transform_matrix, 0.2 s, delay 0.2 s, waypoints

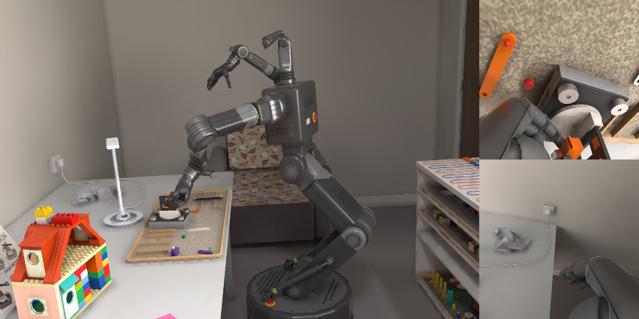R 461 -226 478, -5 41 -91, 99 12 0, 96, tips 15 -12 123, 21 106 124, 4 106 125, -13 107 122, -28 104 102. L 371 484 88, 25 96 -8, -15 12 98, 2, tips 16 -35 124, 16 -60 125, 7 -45 63, -10 -43 56, -22 -42 51. Base. Camera -648 1992 696, 41 -88 -24, -91 -40 -7
right matrix: -0.109 0.993 -0.053 0.461 0.904 0.121 0.411 -0.226 0.414 -0.003 -0.910 0.478; gripper: 0.096; thumb: 0.015 -0.012 0.123; index: 0.021 0.106 0.124; middle: 0.004 0.106 0.125; ring: -0.013 0.107 0.122; little: -0.028 0.104 0.102
left matrix: -0.957 -0.146 0.252 0.371 0.235 0.124 0.964 0.484 -0.172 0.981 -0.085 0.088; gripper: 0.002; thumb: 0.016 -0.035 0.124; index: 0.016 -0.060 0.125; middle: 0.007 -0.045 0.063; ring: -0.010 -0.043 0.056; little: -0.022 -0.042 0.051
base: 0.000 0.000 0.000

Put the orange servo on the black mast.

right matrix: -0.109 0.993 -0.051 0.462 0.905 0.120 0.409 -0.227 0.412 -0.001 -0.911 0.477
left matrix: -0.968 0.026 0.248 0.368 0.250 0.091 0.964 0.489 0.002 0.996 -0.094 0.088; gripper: 0.000; thumb: 0.018 -0.061 0.112; index: 0.020 -0.034 0.113; little: -0.021 -0.041 0.052
base: 0.000 0.000 -0.001
